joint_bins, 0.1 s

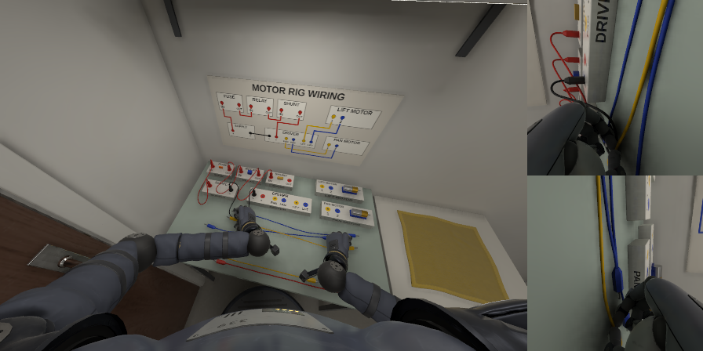R joints -15 40 -45 122 -40 -89 40, 310 -306 3, 3 -70 -71, 100 4 0, 0, tips 17 38 107, 19 53 108, 6 44 74, -10 41 66, -21 39 59. L joints 37 18 -92 99 -16 -102 51, 433 94 3, 23 67 -71, -95 32 -1, 0, tips 18 -39 105, 19 -54 107, 7 -43 72, -10 -40 64, -21 -39 57. Torso joints 750. Base. Camera 126 -3 676, 62 -2 -78, -4 -100 0

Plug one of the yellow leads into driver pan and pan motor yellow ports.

130 125 130 134 130 117 124 0 127 129 128 128 127 128 128 128 128 128 128 128 128 128 128 131 129 129 134 130 123 126 0 128 128 128 128 128 128 128 128 127 128 128 127 129 127 127 128 128 128 128
